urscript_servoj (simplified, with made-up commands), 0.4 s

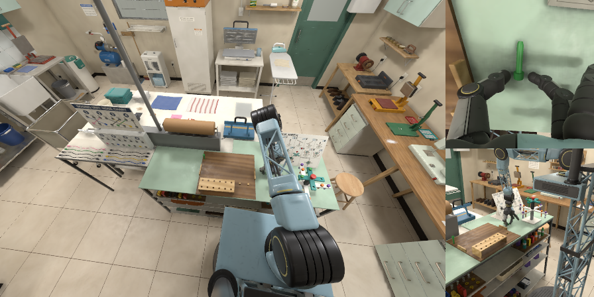R joints -14 83 -25 94 83 27 15, 657 -66 919, 0 2 -100, 7 -100 -2, 33, tips 0 -30 176, 30 123 159, 0 26 177, -30 125 157. Torso joints 949. Base. Camera 12 215 2091, 58 10 -81, 16 -99 0
servoj([-0.2520, 1.4520, -0.4451, 1.6400, 1.4470, 0.4628, 0.2650])
rq_move(200)
set_thumb([0.000, -0.030, 0.176])
set_index([0.030, 0.123, 0.159])
set_middle([0.000, 0.026, 0.177])
set_ring([-0.030, 0.125, 0.157])
set_torso([0.949])
set_base([0.000, 0.000, 0.0000])

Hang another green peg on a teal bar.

servoj([-0.2519, 1.4503, -0.4446, 1.6416, 1.4467, 0.4628, 0.2642])
rq_move(217)
set_thumb([0.000, -0.023, 0.176])
set_index([0.030, 0.125, 0.157])
set_middle([0.000, 0.021, 0.178])
set_ring([-0.030, 0.124, 0.157])
set_base([0.000, 0.000, -0.0002])
